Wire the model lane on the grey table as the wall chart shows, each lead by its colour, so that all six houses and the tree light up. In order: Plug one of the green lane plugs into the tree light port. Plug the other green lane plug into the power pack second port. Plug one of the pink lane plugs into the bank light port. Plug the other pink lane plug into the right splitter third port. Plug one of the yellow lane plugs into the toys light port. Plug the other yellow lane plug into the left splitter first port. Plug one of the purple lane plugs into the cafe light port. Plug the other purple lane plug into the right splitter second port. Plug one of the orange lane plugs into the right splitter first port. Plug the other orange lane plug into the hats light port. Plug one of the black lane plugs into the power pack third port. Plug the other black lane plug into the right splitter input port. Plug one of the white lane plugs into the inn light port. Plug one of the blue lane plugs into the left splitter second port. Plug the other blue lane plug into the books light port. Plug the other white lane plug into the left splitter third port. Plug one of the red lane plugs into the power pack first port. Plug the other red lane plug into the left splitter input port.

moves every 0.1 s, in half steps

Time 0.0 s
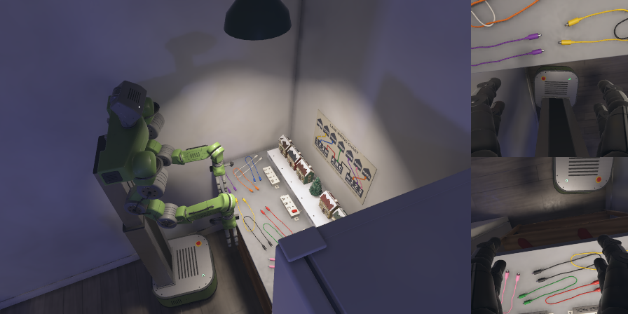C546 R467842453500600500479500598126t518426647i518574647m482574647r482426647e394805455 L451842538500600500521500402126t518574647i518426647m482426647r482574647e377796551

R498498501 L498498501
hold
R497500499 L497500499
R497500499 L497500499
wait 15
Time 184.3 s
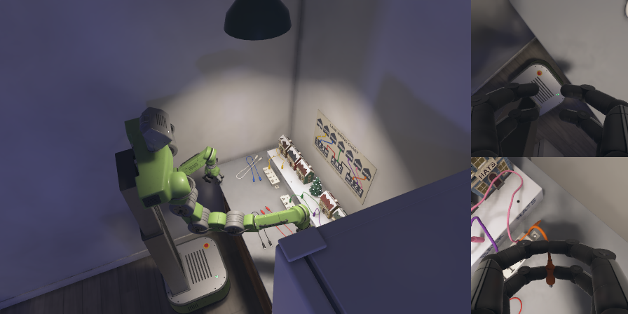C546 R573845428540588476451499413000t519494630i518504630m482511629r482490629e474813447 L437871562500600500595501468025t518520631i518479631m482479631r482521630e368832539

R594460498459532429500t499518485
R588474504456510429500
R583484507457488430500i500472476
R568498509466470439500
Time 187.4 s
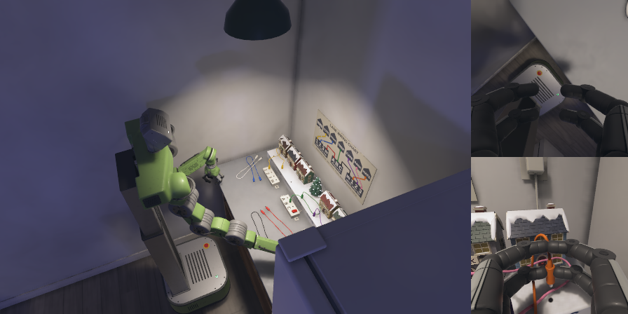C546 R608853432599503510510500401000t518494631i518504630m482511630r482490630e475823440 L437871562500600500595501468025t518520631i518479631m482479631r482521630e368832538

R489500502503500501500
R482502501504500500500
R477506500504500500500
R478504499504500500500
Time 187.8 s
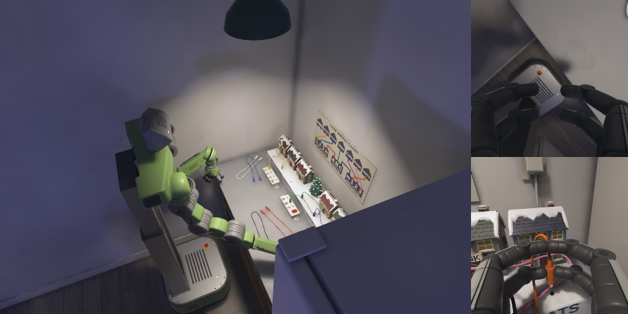C546 R605854432599503511510502401000t518494631i518504630m482511630r482490630e472824441 L437871562500600500595501468025t518520631i518479631m482479631r482521630e368832538

R486514499
R496520500
R504516500
R510506501
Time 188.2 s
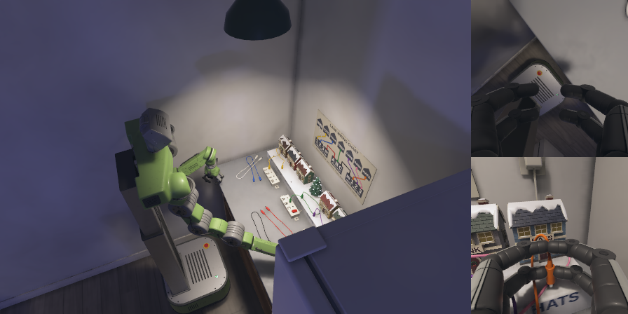C546 R605857432599504511510504401000t518494631i518504630m482511630r482490630e472826440 L437871562500600500595500468025t518520631i518479631m482479631r482521630e368832538

R511500503
R506498503
R501498502
R498500501
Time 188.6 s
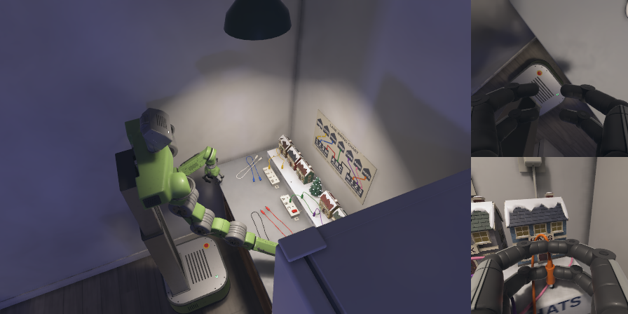C546 R607858432599504511510504401000t518494631i518504630m482511630r482490630e474826440 L437871562500600500595500468025t518520631i518479631m482479631r482521630e368832538

R498506501
R498514501
R496520500499500503500
R494526501r500528478
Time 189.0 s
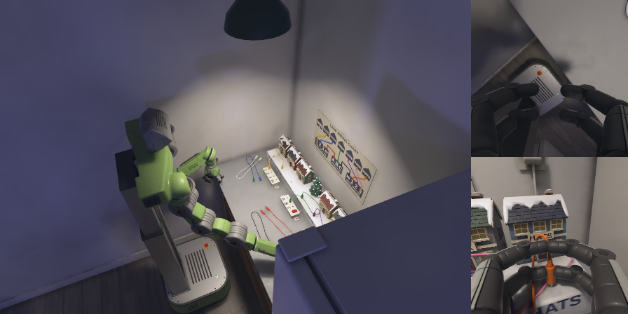C546 R607859432599503511511503401000t518494631i518504630m482512630r482490630e475826440 L437871562500600500595500468025t518520631i518479631m482479631r482521630e368832538

R492536502500502507500
R492542502499502510500
R494542501500500512500
R494540501502500511500
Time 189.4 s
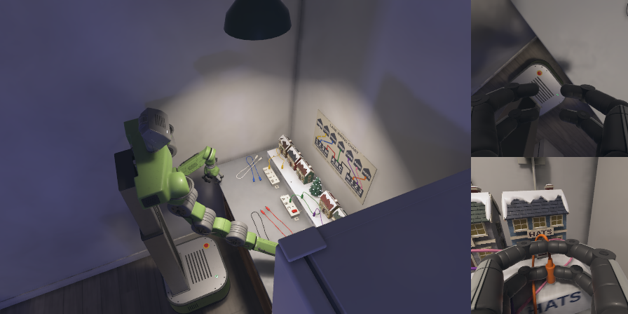C546 R607861432599507510510502401000t518494631i518504630m482512630r482490630e477825440 L436871562500600500595500468025t518520631i518479631m482479631r482521630e368832539

hold
R491538501
R491526501501500506500e488510503
R491512501
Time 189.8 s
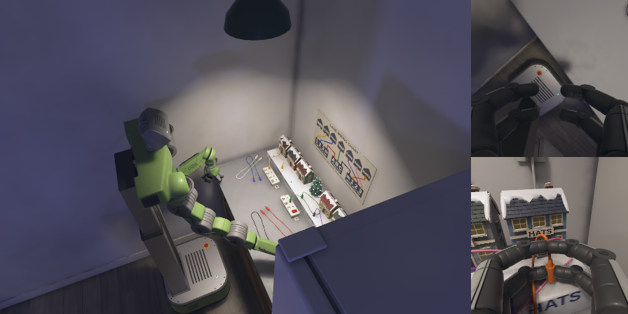C546 R607861432599509510510503401000t518494631i518504630m482512630r482490630e476825440 L436871562500600500595500468025t518520631i518479631m482479631r482521630e368832539

R492510502
hold
hold
hold
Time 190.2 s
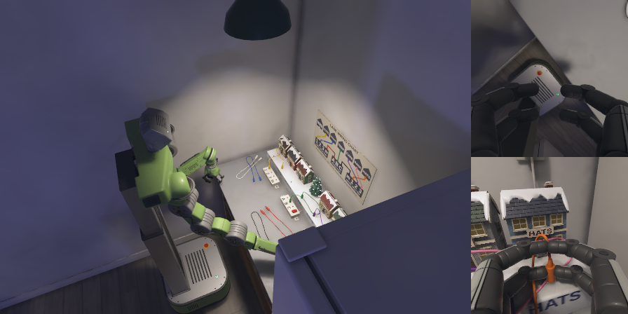C546 R607861432599510510510503401000t518494631i518504630m482512630r482490630e475824440 L437871562500600500595500468025t518520631i518479631m482479631r482521630e368832539

R494516501
R497520502
R497526502
R497530502501500502500
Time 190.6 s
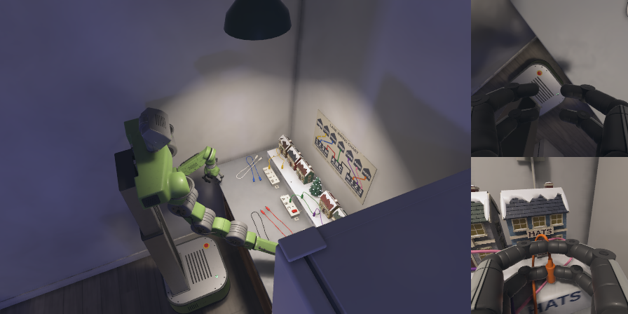C546 R607861432599509510510503401000t518494631i518504630m482512630r482490630e476825440 L437871562500600500595500468025t518520631i518479631m482479631r482521630e368832539

R497534502
R497540502
R497544502
R495548503
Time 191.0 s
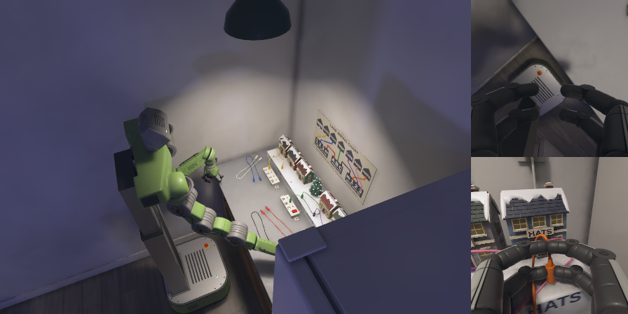C546 R607861432599508511510503401000t518494631i518504630m482512630r482490630e477825440 L436870562500600500595500468025t518520631i518479631m482479631r482521630e368832539

R495552503
R494558501
R494560501
R508508498501500502500
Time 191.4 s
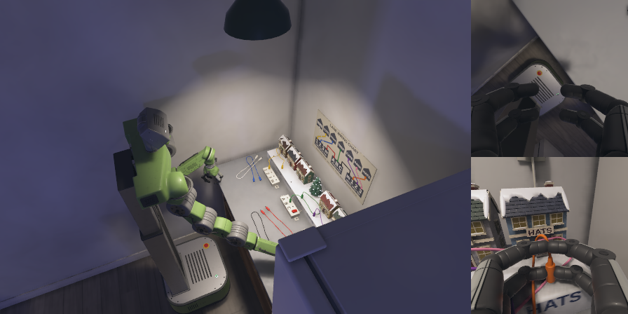C546 R608861432599507511511503401000t518494631i518504630m482512629r482490629e478826439 L436870562500600500595500468025t518520631i518479631m482479631r482521630e368832539

hold
Rm500472480
Rr500528480
Rr500528481
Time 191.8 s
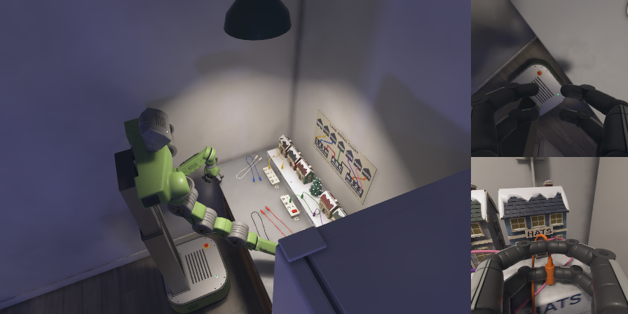C546 R608861432599509511511503401000t518494631i518504630m482511628r482490628e477825440 L436871562500600500595500468025t518520631i518479631m482479631r482521630e368832539

R503510501
hold
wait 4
R503508501
R503502501
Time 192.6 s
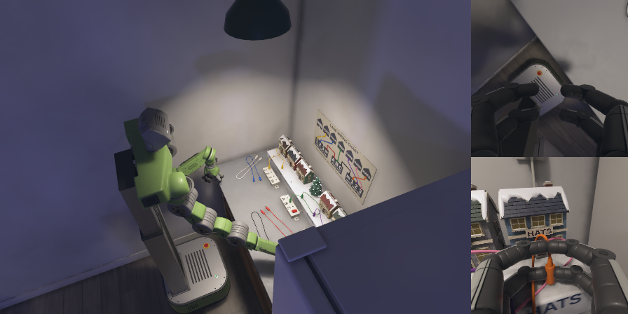C546 R608861432599508511511503401000t518494631i518504631m482511628r482490628e477825440 L436870562500600500595500468025t518520631i518479631m482479631r482521630e368832539

R502494499499500498500
R503484501498500497500
R501472502498500492500
R501462502497500490500
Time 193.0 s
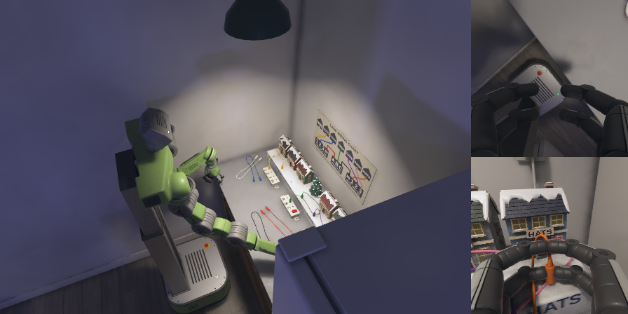C546 R608861432599508511510502401000t518494631i518504631m482511629r482490629e476826440 L437871562499600500595501468025t518520631i518479631m482479631r482521630e368832539

R503456501497500490500r500528480
R501460502498502492500
R495486503m500472479r500528479
R497490502498500497500
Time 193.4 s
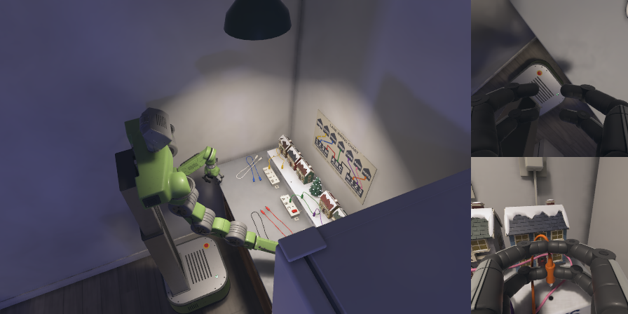C546 R609854432599504510510500400000t518494631i518504631m482511629r482490629e475826441 L437871562500600500595500468025t518520631i518479631m482479631r482521630e367832538

hold
hold
hold
hold
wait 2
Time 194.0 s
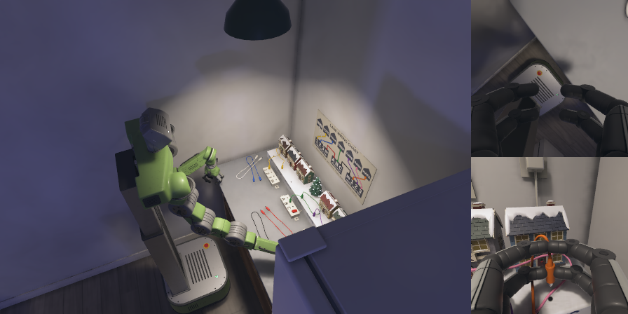C546 R608854432599503510510499401000t518494631i518504631m482511629r482490629e475827441 L437871562500600500595500468025t518520631i518479631m482479631r482521630e367832538

R496496500
hold
hold
hold
R496504500
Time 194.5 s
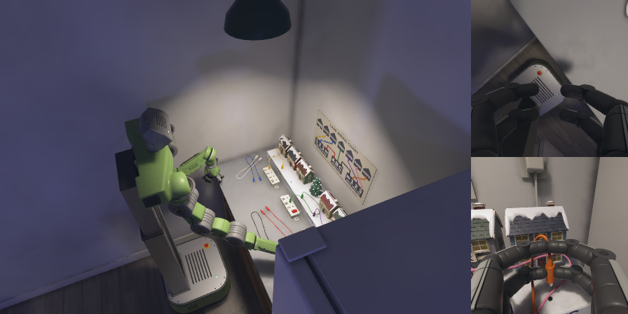C546 R608854432599503510510499401000t518494631i518504631m482511629r482490629e474827441 L437871562500600500595501468025t518520631i518479631m482479631r482521630e367832538

R494508497
R491512496503500501500
R491512496
R491512496
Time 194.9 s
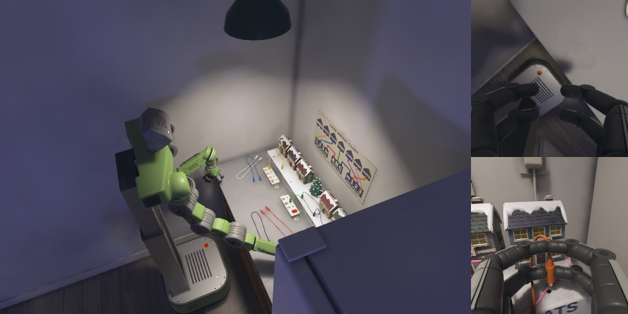C546 R607857431599503510510501401000t518494631i518504631m482511629r482490629e474828440 L437871562500600500595500468025t518520631i518479631m482479631r482521630e367832538

R494508497
hold
hold
hold
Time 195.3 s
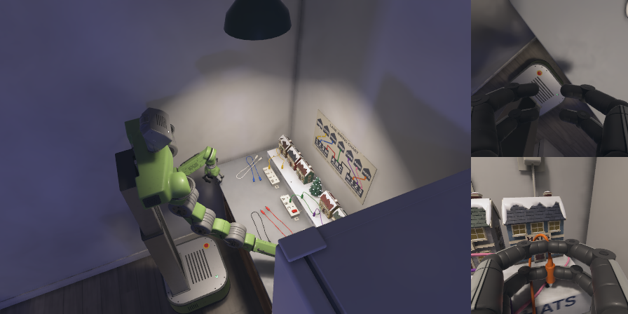C546 R607858431599503510510501401000t518494631i518504631m482511629r482490629e474829440 L437871562500600500595500468025t518520631i518479631m482479631r482521630e367832538

hold
R496498500
R497500499498500501500
R497500499
R497500499
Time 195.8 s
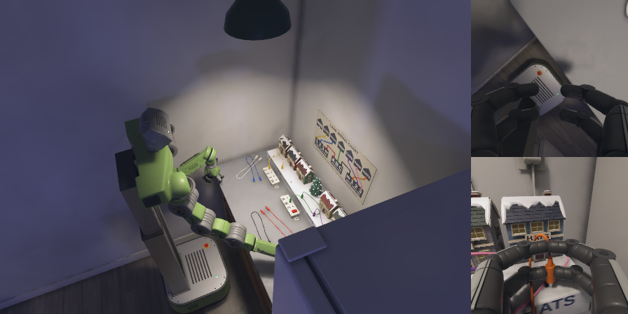C546 R607859431599504510510500401000t518494631i518504631m482511629r482490629e474828440 L437871562500600500595500468025t518520631i518479631m482479631r482521630e368832538

R497504502
R498502501
R498502501
R496504500
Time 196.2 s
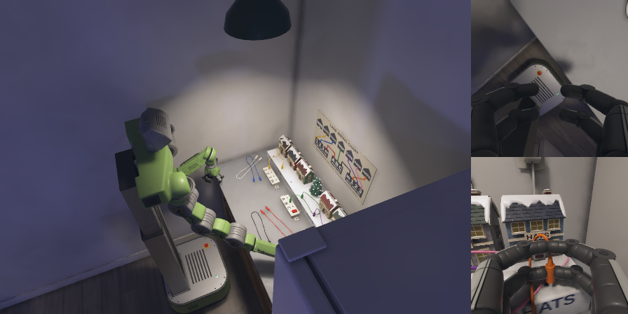C546 R607859431599504510510500401000t518494631i518504631m482511629r482490629e474829440 L437871562500600500595500468025t518520631i518479631m482479631r482521630e368832538

R497506502
R498508501
hold
R497498499
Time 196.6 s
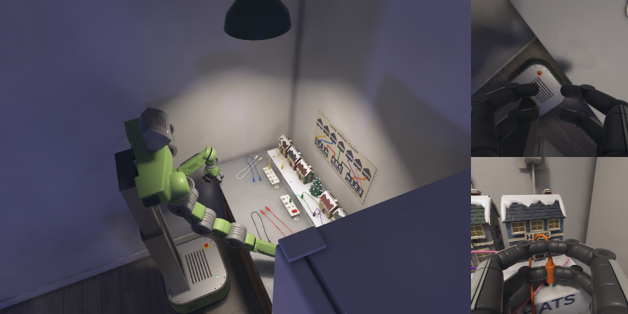C546 R607859431599504510510500401000t518494631i518504631m482511629r482490629e474829440 L437871562500600500595500468025t518520631i518479631m482479631r482521630e368832539

hold
hold
hold
hold
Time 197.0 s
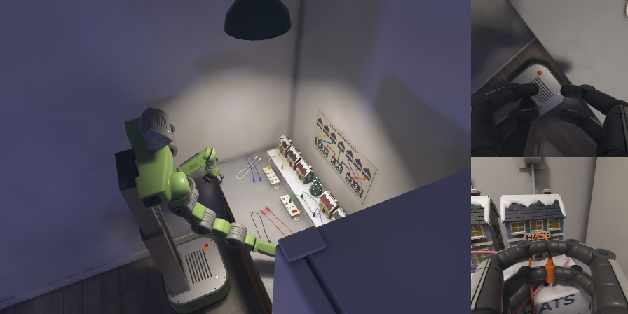C546 R607859431599504510510500401000t518494631i518504631m482511629r482490629e474829440 L437871562500600500595500468025t518520631i518479631m482479631r482521630e368832538

hold
R495498503
hold
R499498505
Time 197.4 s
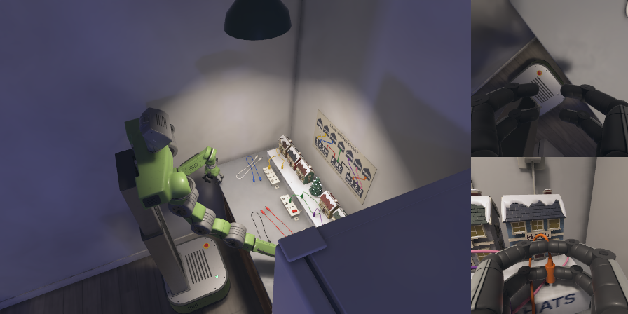C546 R606859431599504510510500401000t518494631i518504631m482512629r482490629e474829440 L437871562500600500595501468025t518520631i518479631m482479631r482521630e368832538

R501498509
R505498513
R506498515
R506496515
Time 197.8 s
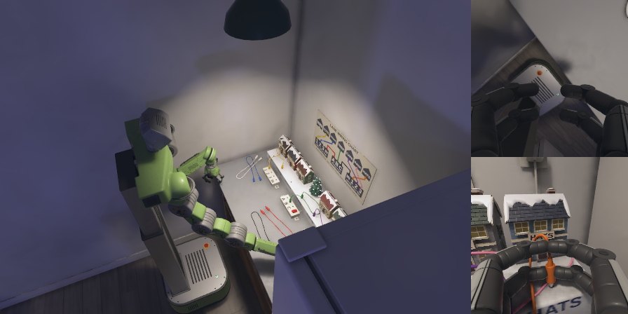C546 R608859433599504510510500400000t518494631i518504631m482512629r482490629e475829441 L437871562500600500595500468025t518520631i518479631m482479631r482521630e368832538

R507496517501500497500
R507496517
R507496517
R506496515
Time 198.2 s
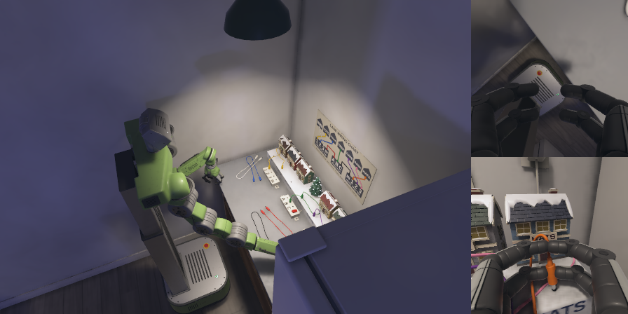C546 R609859434599504510510499400000t518494631i518504631m482513629r482491629e476829441 L437870561500600500595500467025t518520631i518479631m482479631r482521630e368832539

hold
R502488511
R497482502
R493474492
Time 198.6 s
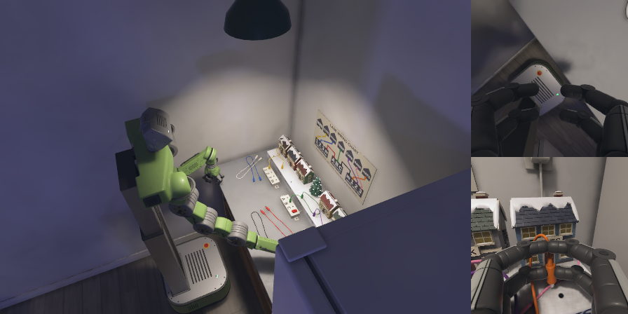C546 R610857436599503510510500401000t518494631i518504631m482512629r482491629e476828442 L437871562499600500595501468025t518520631i518479631m482479631r482521630e368832539

R487472486
R486474485
R488478488
R494486494
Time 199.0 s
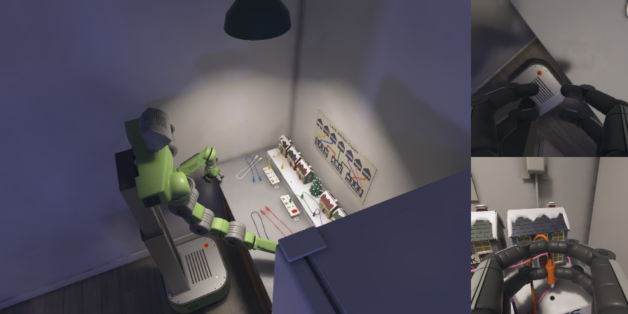C546 R608853433599503510510500400000t518494631i518504631m482512629r482491629e473827441 L437871562500600500595500468025t518520631i518479631m482479631r482521630e367832538

hold
hold
hold
hold
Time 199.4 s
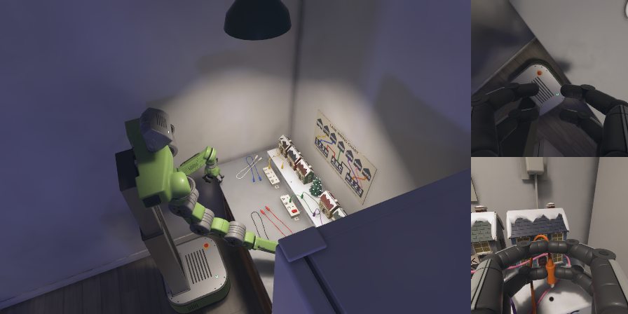C546 R608853432599503510510500400000t518494631i518504631m482512629r482491629e473827441 L437871562500600500595501468025t518520631i518479631m482479631r482521630e368832538

R496510500503500501500
R493522500505500501500
R495522499505500501500
R497518499
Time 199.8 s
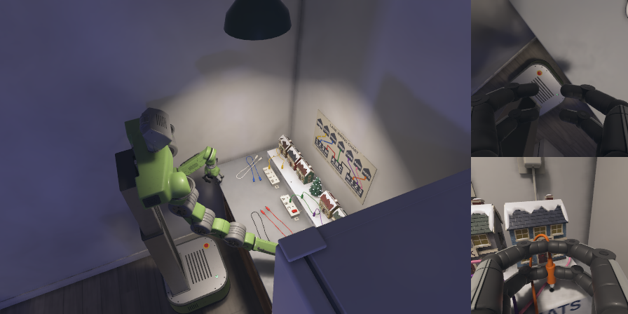C546 R607857432599504510510503401000t519494631i518504631m482512629r482491629e473828441 L437871562500600500595500468025t518520631i518479631m482479631r482521630e367832538

R498518501
R497518502
R494520501
R491528501500500504500
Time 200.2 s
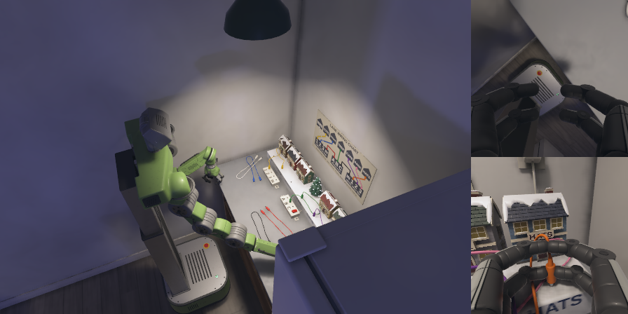C546 R607860432599503510510503401000t519494631i518504631m482512629r482491630e475830440 L437871562500600500595500468025t518520631i518479631m482479631r482521630e367832538

R493536500501500509500
R493542500499500510500
R493544500500500512500
R493536500499500510500
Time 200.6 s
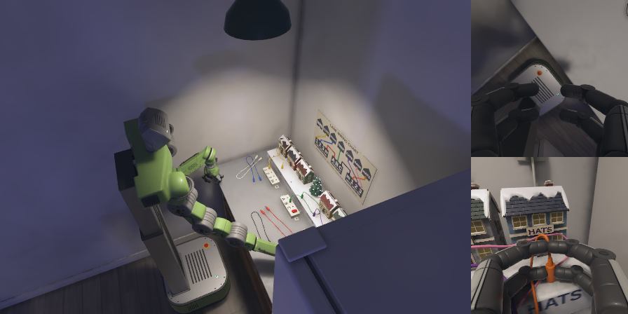C546 R607862432599507510510503401000t519493631i518504631m482512629r482491629e476828440 L436871562500600500595500468025t518520631i518479631m482479631r482521630e368832539

hold
R493534500501502506500
R493522500
R493508500
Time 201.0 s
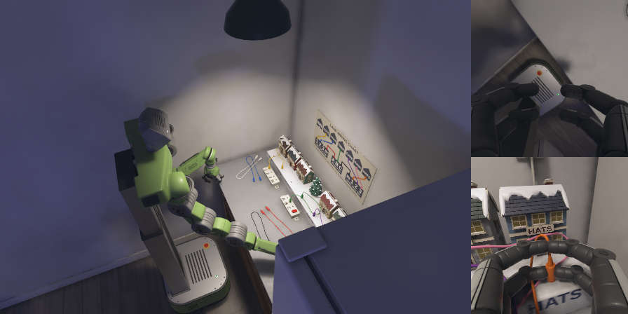C546 R607862432599509510509503400000t519493632i518504631m482512630r482491630e476827440 L436871562500600500595500468025t518520631i518479631m482479631r482521630e368832539

R493506500
hold
hold
R496502500i500472475r500527479
R497498499t500513489i500481484m500479486r500519486
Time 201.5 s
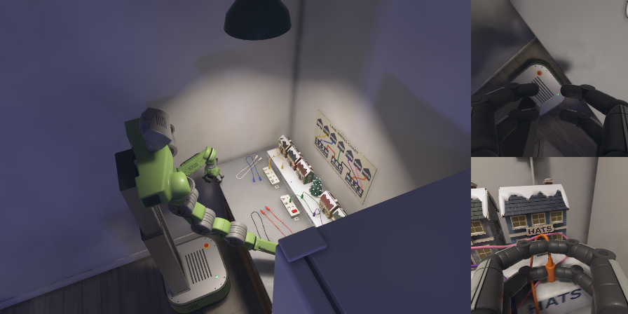C546 R607862432599510510509503401000t519493632i518504631m482512630r482491630e475827440 L437871562500600500595500468025t518520631i518479631m482479631r482521630e368832538

Rt500499496i500500495m500494496r500503496e503494498
R496498500t500488499i500514500m500507501r500491501
R489494502t500486499i500517500m500509501r500489501
R481490499t500488501m500510501r500489501
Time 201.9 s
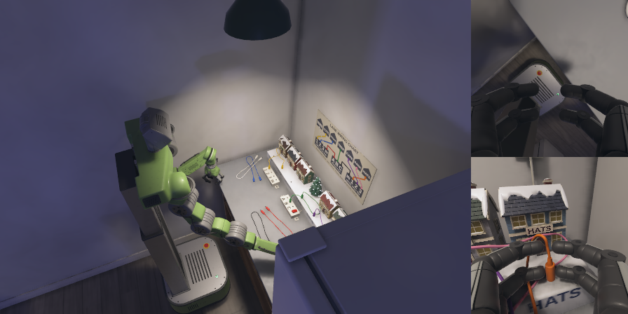C546 R607861432599511510509504401015t519483630i518514630m482517630r482484630e474826440 L437871562500600500595501468025t518520631i518479631m482479631r482521630e368832538

R471476498499498498500t500496501i500507501m500505501r500491501
R465462500498496501500m500501500r500494500
R465446500499492505500t500501500
R468434500500486507500i500499500r500499500
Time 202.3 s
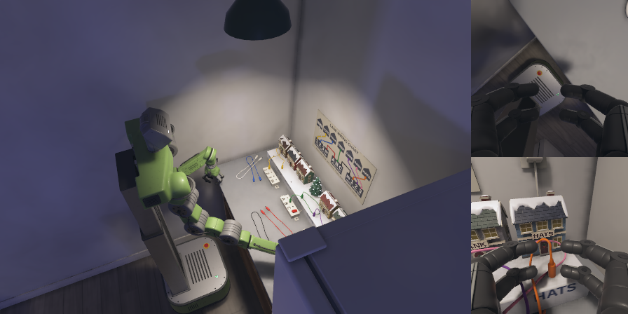C546 R600855432598512512512503401026t519479631i518521631m482521631r482476631e467821441 L437871562499600500595501468025t518520631i518479631m482479631r482521630e367832538

R474432504496474514500r500502500e490438483 Le500502500
R476440507494462522500r500504500
R477456509490452531500e521448465
R475472512487446538500e538460462
